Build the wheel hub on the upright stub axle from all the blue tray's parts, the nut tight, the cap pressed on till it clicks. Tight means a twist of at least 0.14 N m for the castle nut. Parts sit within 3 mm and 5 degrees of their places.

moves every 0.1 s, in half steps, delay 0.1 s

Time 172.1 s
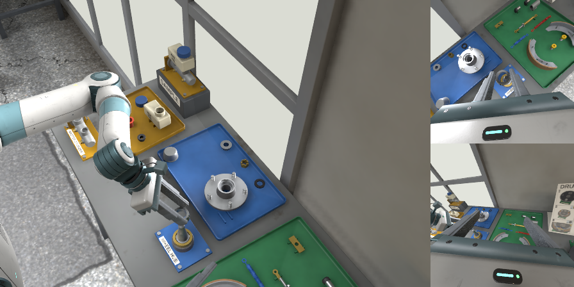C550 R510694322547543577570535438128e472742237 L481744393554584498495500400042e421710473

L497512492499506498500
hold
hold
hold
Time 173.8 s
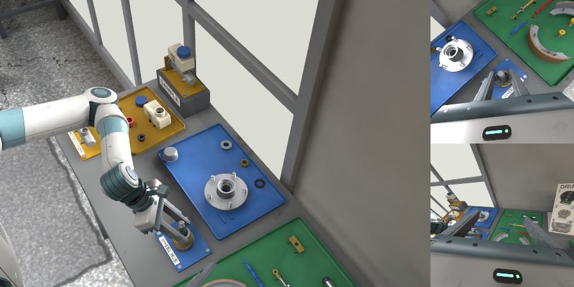C550 R510694322547543577570535438128e472742237 L481765391554584496492500400042e416725472

L498512501
L498506501
hold
L498504501500500500490
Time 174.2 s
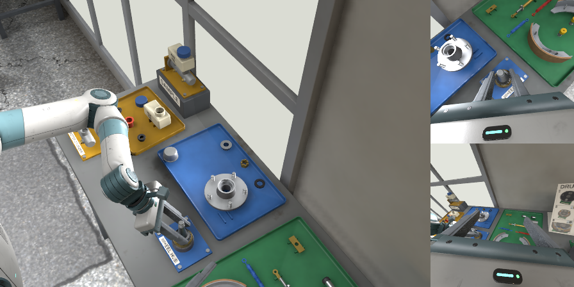C550 R510694322547543577570535438128e472742237 L481766391555584496492500400042e415726472

hold
hold
hold
hold
L498498501
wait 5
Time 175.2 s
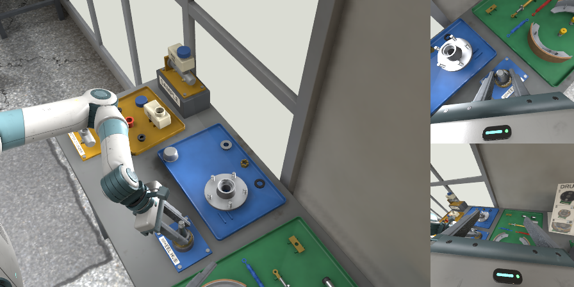C550 R510694322547543577570535438128e472742237 L481766391554584496492500400042e415726472

hold
hold
L497496499500500500524
hold
hold
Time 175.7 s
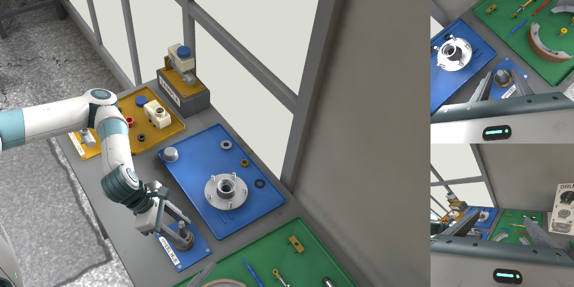C550 R510694322547543577570535438128e472742237 L481766391554584496492500400065e415726472

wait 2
L497492502
L497480502
L498458501500496500500
L499436503502492499500
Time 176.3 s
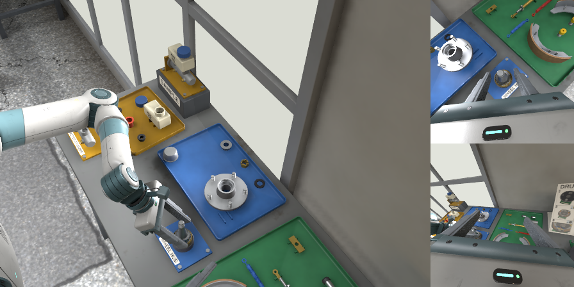C550 R510694322547543577570535438128e472742237 L481765391554584496492500400066e416725472

L504412509502490499500
L513396520501488497500
L526394540499488498500
L543408558499488498500
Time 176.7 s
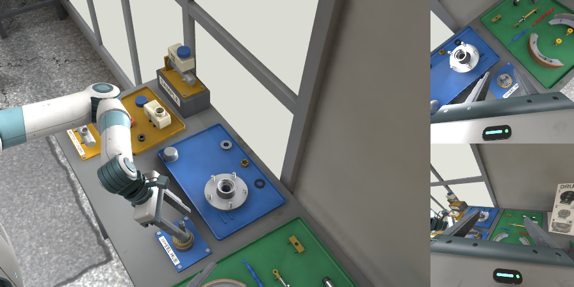C550 R510694322547543577570535438128e472742237 L482753392555584499497501400066e420718471

L559442579499490498500
L569476591501490497500e474472536
L572508599501490497500e469492533
L572528599501488497500
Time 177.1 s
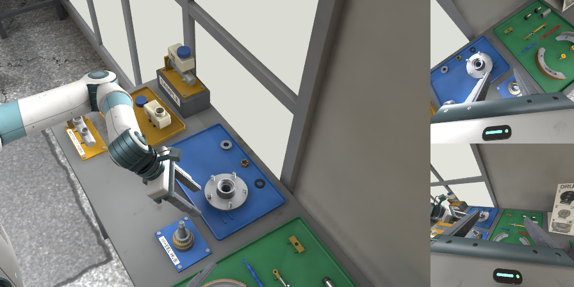C550 R510694322547543577570535438128e472742237 L491741404555583502503500400066e418710476

L570546595501488497500
L566556589501488497500
L558560577501490497500
L548554566501490497500
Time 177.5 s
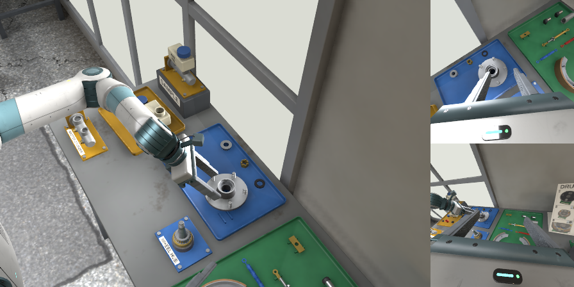C550 R510694322547543577570535438128e472742237 L503748419555583506510500400066e413712480

L536548551501490497500
L524538537501492497500
L513526520501494497500
L505516511
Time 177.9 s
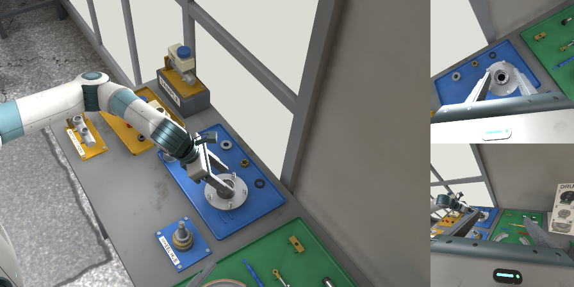C550 R510694322547543577570535438128e472742237 L510756429556583509515500401066e411716480

L501506504
hold
hold
hold
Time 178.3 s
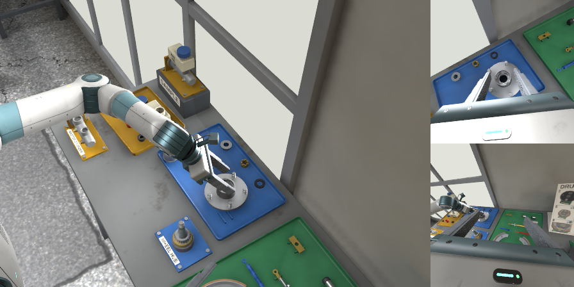C550 R510694322547543577570535438128e472742237 L511759430556582510517500401066e411718480

L498512501
L498526501
L498536501
L497534499
L496528501
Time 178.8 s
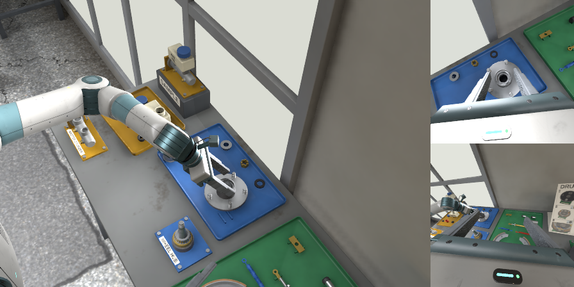C550 R510694322547543577570535438128e472742237 L512762430556582510517500401066e411720479

L496518501
hold
hold
L497500499
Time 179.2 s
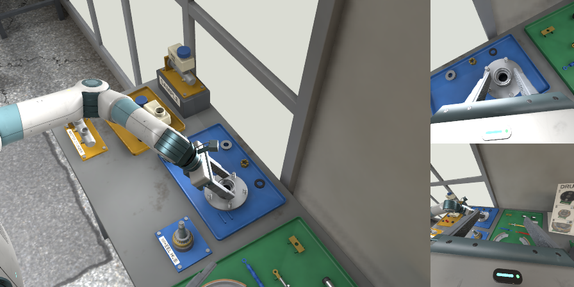C550 R510694322547543577570535438128e472742237 L511766430556582510517500401066e410722479

hold
hold
L498498501500500500460
L498498501500500500460
L498498501500500500460
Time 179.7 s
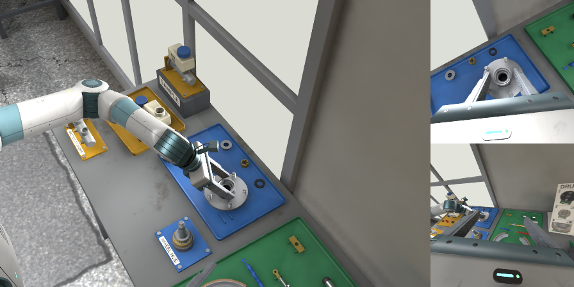C550 R510694322547543577570535438128e472742237 L511766430556582510517500401057e410722479

L497498499500500500490
L497494499500500500490
L497486499500500500490
L495470496500502500500
L488448489499506498500
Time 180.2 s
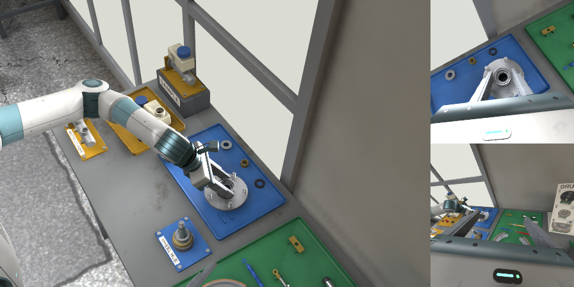C550 R511694322547543577570535438128e472742237 L511766430556582510517500401053e410722479

L476422470501510497500
L458402451499512496500e509450511
L442390433501512497500e517450503
L434392421501512497500e521454498
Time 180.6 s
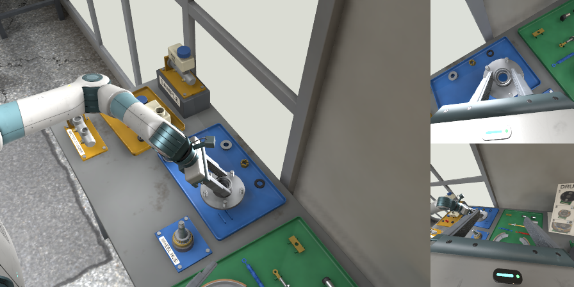C550 R511694323547543577570535438128e472742237 L507756425556583507512500401053e411718480

L432398418501512497500e527458490
L429408415501512497500e528456488
L426414413498512497500e531458482
L423418409498512497500e535460477
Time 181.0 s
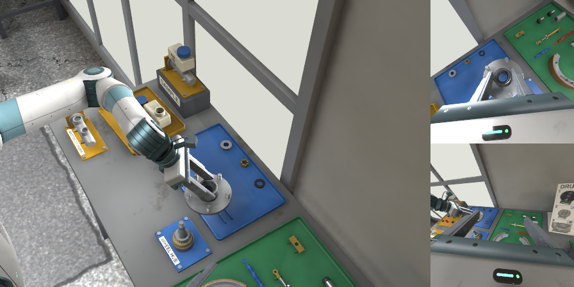C550 R511694322547543577570535438128e472742237 L497742412556583503505500400053e415710479

L424428411499514496500e536466471
L429442415501514497500e536472471
L438464428501512497500e530484473
L452488445499510498500e518498483
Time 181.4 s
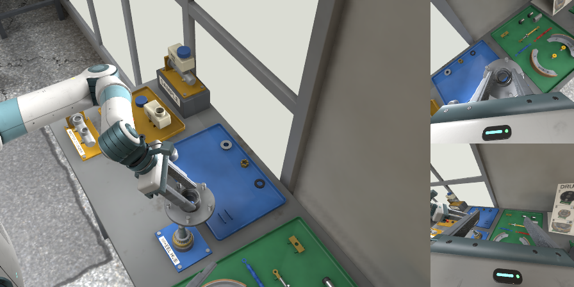C550 R511694322547543577570535438128e472742237 L485732397556583499497500400053e421705475

L468504466499508498500e508510490
L482508483e501512497
L490504492e500510500
Le500502500
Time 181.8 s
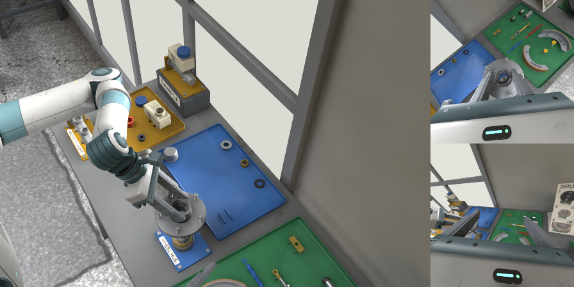C550 R511694322547543577570535438128e472742237 L480734391556583496493500400053e423705472

hold
L496488501501500497500
hold
hold
hold
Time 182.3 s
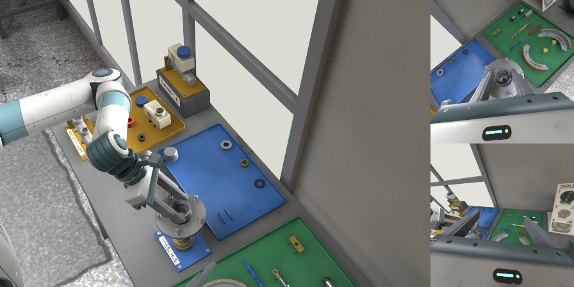C550 R511694322547543577570535438128e472742237 L481734391556582496493500400053e423706472

hold
L493488500
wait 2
L493502500
L494516502
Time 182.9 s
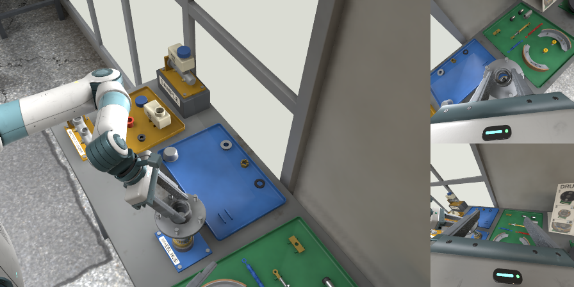C550 R511694322547543577570535438128e472742237 L480734391557582496493500400053e423706472

L494536502
L494548502
L493554500
L493552500
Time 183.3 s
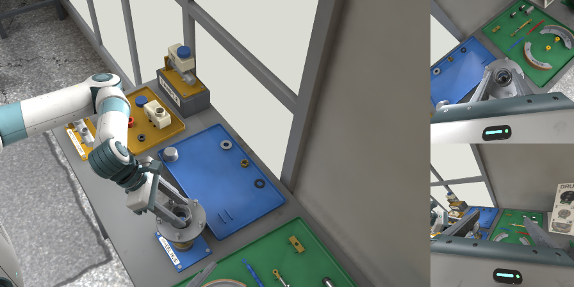C550 R511694322547543577570535438128e472742237 L480742391557582496493500400053e422710472

L493546500e484534505
L493538500e486528504
L493528500e489522505
L493520500e491518504
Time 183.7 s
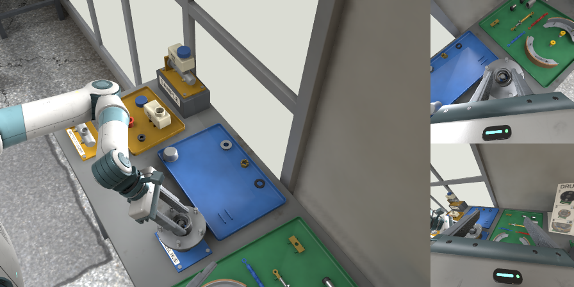C550 R511694322547543577570535438128e472742237 L480751391557582496493500400053e419717472

L494514502e492514503
L494508502e493508504
L496504501e495506503
L494500499e497504502
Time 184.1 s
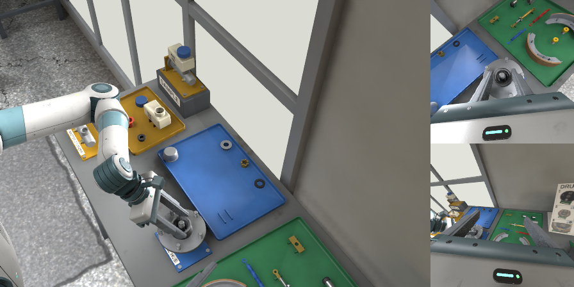C550 R511694322547543577570535438128e472742237 L480756391557582496493500400053e418720472

L494496499e498502501
Le499500503
hold
hold
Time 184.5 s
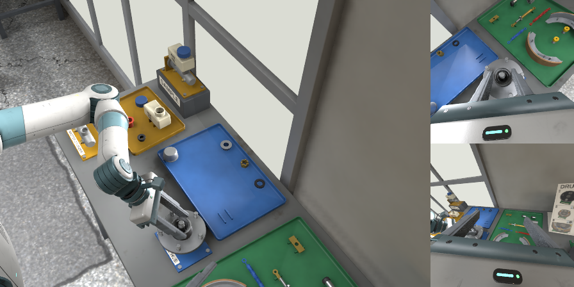C550 R510694322547543577570535438128e472742237 L480756391557582496493500400053e417721472

hold
hold
L494490502
hold
hold
L496490501
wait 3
L494490502
hold
L496498501500500500513
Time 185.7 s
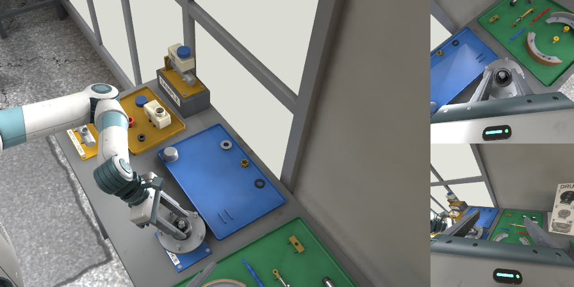C550 R511694322547543577570535438128e472742237 L480756391557582496493500400053e417721472

hold
hold
hold
L498496501
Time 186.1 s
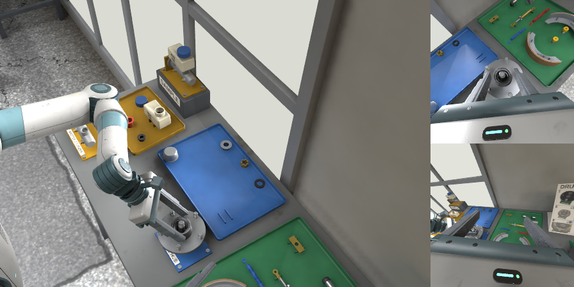C550 R510694322547543577570535438128e472742237 L480756391557582496493500400066e417721473

L500486500
L500466500
L497446499
L505434518501498497500
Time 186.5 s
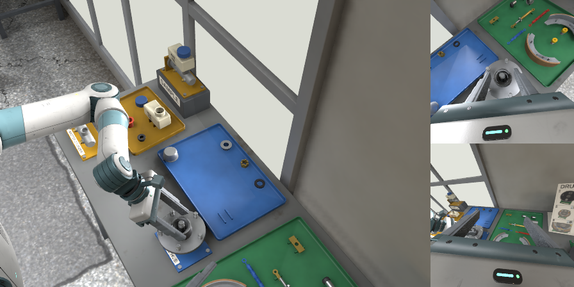C550 R510694322547543577570535438128e472742237 L480753391556582496493500400066e418720472

L514434551501492497500
L528452587500486500500
L538472612500482500500
L543494623500482500500
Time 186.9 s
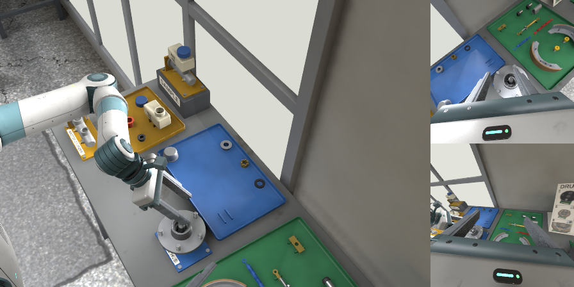C550 R510694322547543577570535438128e472742237 L483744400557582499498500400066e417713476

L545506626501482497500e440496554
L545514626501482497500
L543520627501482497500
L543524627501482497500
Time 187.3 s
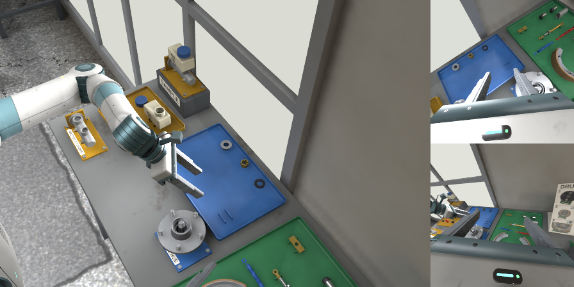C550 R510694322547543577570535438128e472742237 L491745420557582505508500400066e408712484

L543526627502482499500
L544528624502482499500
L544530624501482497500
L543536623501482497500
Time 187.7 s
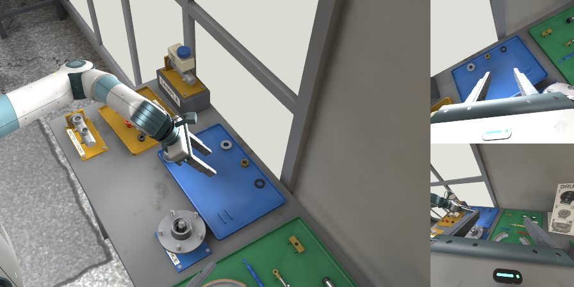C550 R510694322547543577570535438128e472742237 L499750441557582511518500402066e400713490

L541540624501482497500
L540544622501482497500e484510505
L540546619501482497500e488512503
L537550610501480497500e496514498
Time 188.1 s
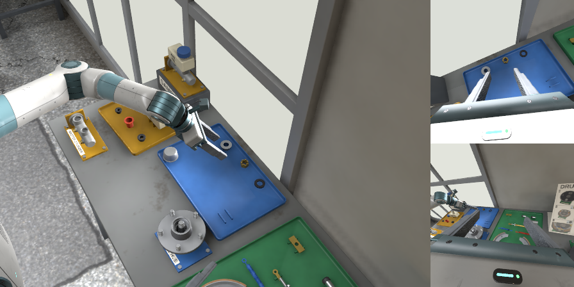C550 R510694322547543577570535438128e472742237 L506757462556581516528500404066e395716492

L532552596502480499500
L523550576502482499500
L515544552502486499500
L506536532501488497500
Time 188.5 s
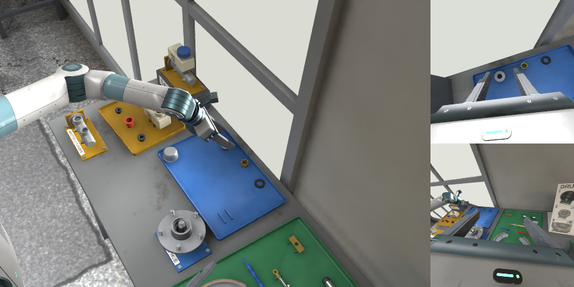C550 R510694322547543577570535438128e472742237 L512766477554581522538500408066e395718491

L503524515
L501514504
L499504503500498500500
hold
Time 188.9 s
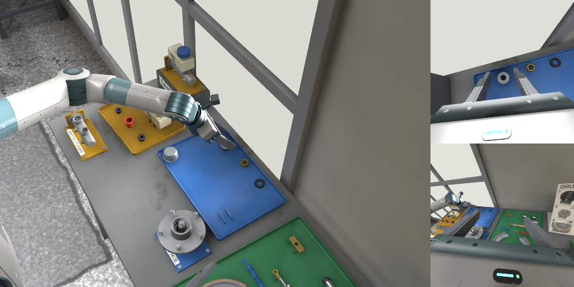C550 R510694322547543577570535438128e472742237 L513770480554581525542500409066e395721490

hold
L497498499
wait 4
L497500499
hold
hold
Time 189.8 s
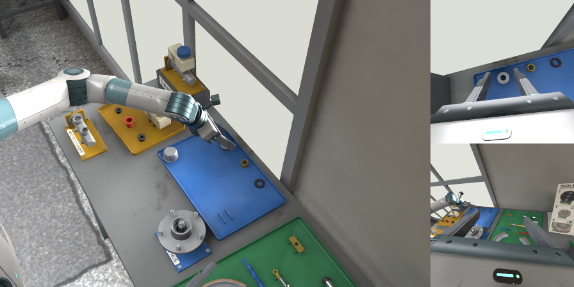C550 R510694322547543577570535438128e472742237 L513770480553581525542500409066e396721490

hold
L500506500500500500486
L500514500
L498520501
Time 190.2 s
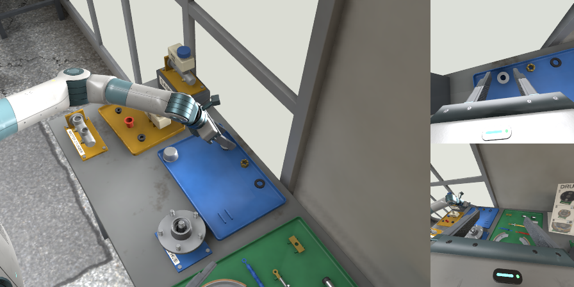C550 R510694322547543577570535438128e472742237 L513771480553581525542500409052e396721490

L498520501
L498516501
L497512499
hold
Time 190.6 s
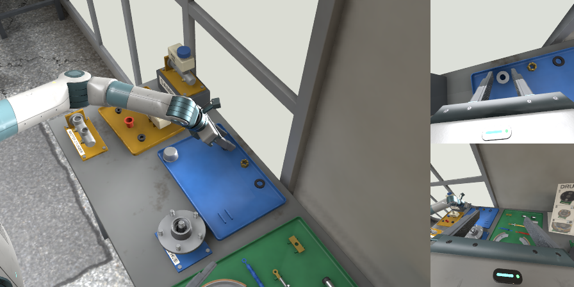C550 R510694322547543577570535438128e472742237 L513774480553581525542500409052e396723489

hold
hold
hold
L498498501500500500460
L498498501500500500460
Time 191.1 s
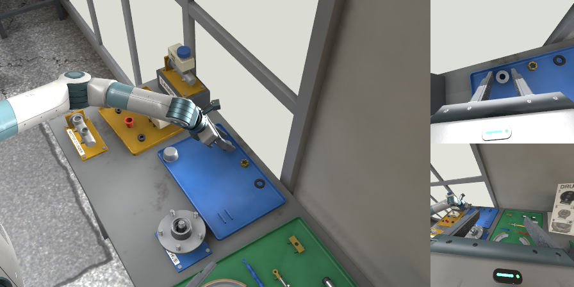C550 R510694322547543577570535438128e472742237 L513775480553581525542500409052e395723489

L498498501500500500460
L497498499502500499490
L497492499502502499490
L495482496500504500490
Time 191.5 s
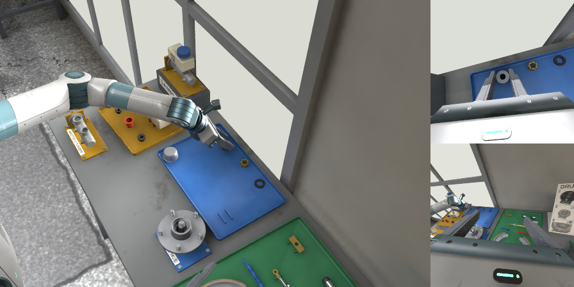C550 R510694322547543577570535438128e472742237 L513775480553581525542500409038e396723489

L492470484499508498500
L486458464499512498500
L475452437500514500500
L466444412500516500500
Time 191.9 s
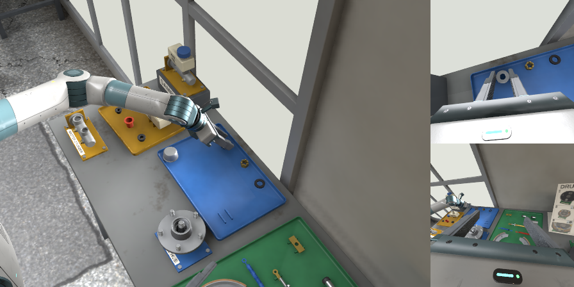C550 R510694322547543577570535438128e472742237 L512772478555581523539500408038e395722490

L459440395500516500500
L456438386500518500500e509476503
L453440382498518501500
L452444380498518501500
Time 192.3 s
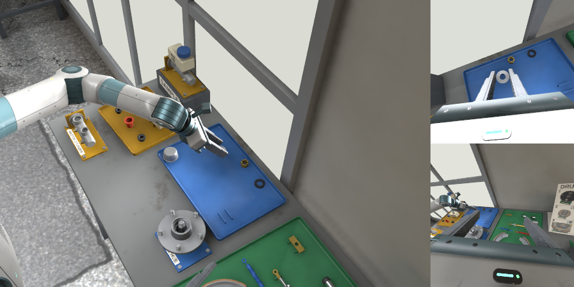C550 R510694322547543577570535438128e472742237 L507762462557580518530500405038e394719491

L451446379498518501500
L453448378500518500500
L452450376500518500500
L451452374498518501500
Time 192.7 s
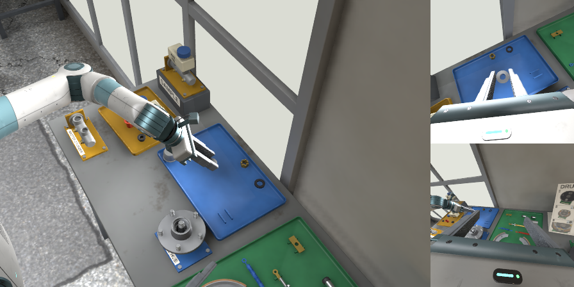C550 R510694322547543577570535438128e472742237 L498752440558580512519500402038e400716489

L451454374498518501500
L451456374498518501500
L451460374500518500500e561482458
L450464373500516500500e567482449
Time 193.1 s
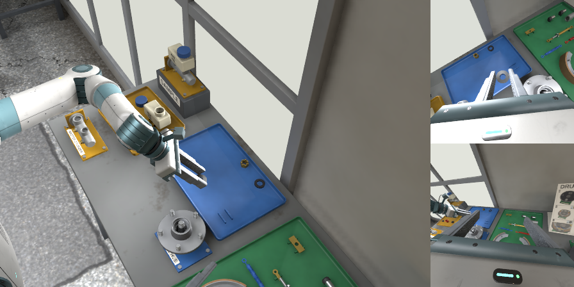C550 R510694322547543577570535438128e472742237 L491746421559581506510500401038e406714485

L451472379500516500500e564486448
L455484388500518500500
L462496410498516501500
L472508432498514501500
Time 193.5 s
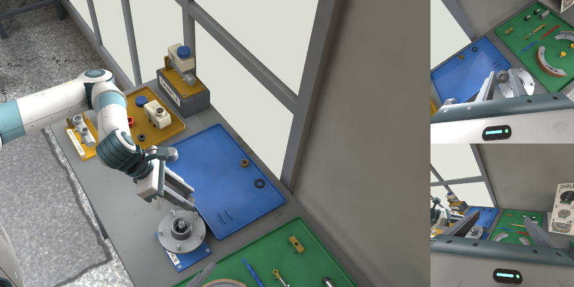C550 R510694322547543577570535438128e472742237 L484741401559580501501500400038e417712477

L481516457498512501500
L489516476
L493512490
L496506498500502500500
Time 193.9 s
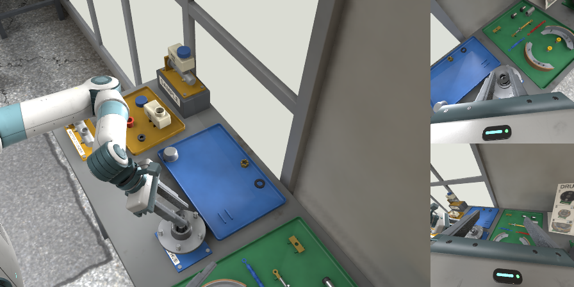C550 R510694322547543577570535438128e473742237 L480743391559581496493500400038e420714472

hold
hold
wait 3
L496504501
L496510501
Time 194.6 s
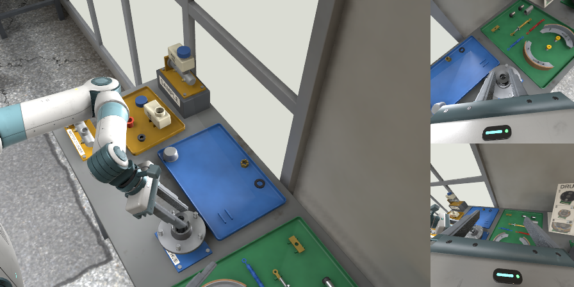C550 R510694322547543577570535438128e472742237 L480744391559581495492500400038e420714472

L496516501
L497518502
L497518502
L498520501
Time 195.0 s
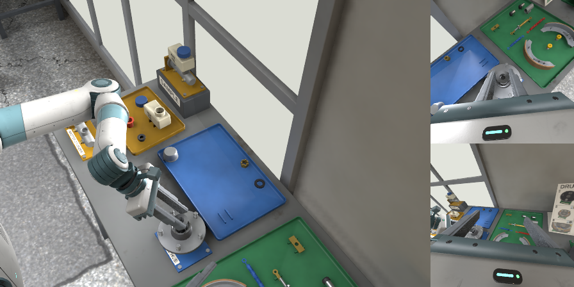C550 R510694322547543577570535438128e472742237 L480747391559581495492500400038e419716472

L498520501
L497520499
L496516501
L497512499
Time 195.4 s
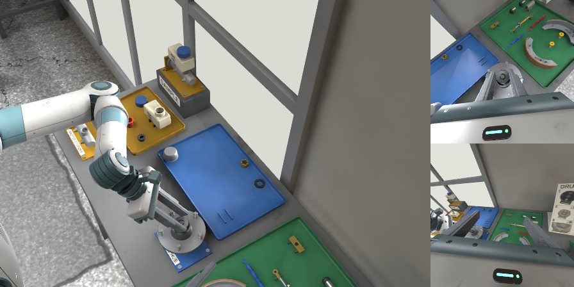C550 R510694322547543577570535438128e473742237 L480750391559581496492500400038e418719473

L497508499
hold
hold
hold
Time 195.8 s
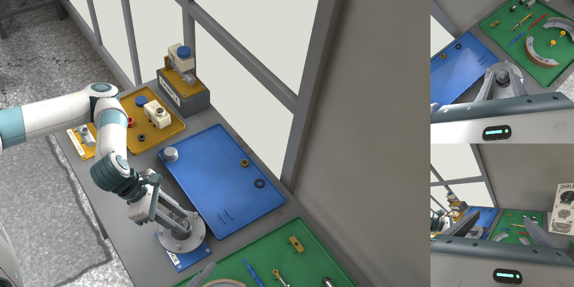C550 R510694322547543577570535438128e473742237 L480752391559581496492500400038e418720472

L497500499500500500511
hold
hold
L497498502
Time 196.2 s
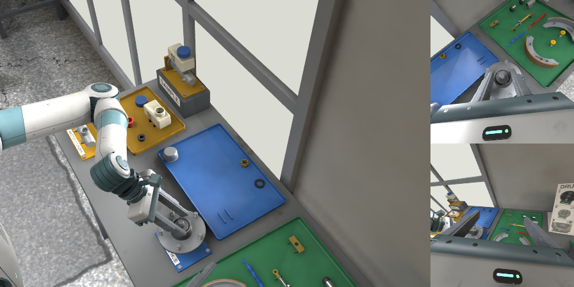C550 R510694322547543577570535438128e472742237 L480752391559581496492500400049e418720472

L497496502
L497488502
L499476503
L510464512499492498500
L525458527499484498500
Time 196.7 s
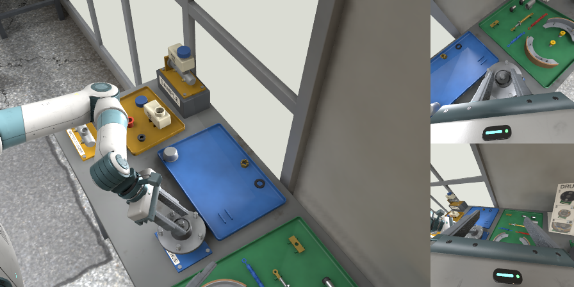C550 R510694322547543577570535438128e472742237 L480750391559581496493500400049e418719472

L551472548499478498500e507472503
L572490565500476500500
L587510581502474499500
L592520585502476499500
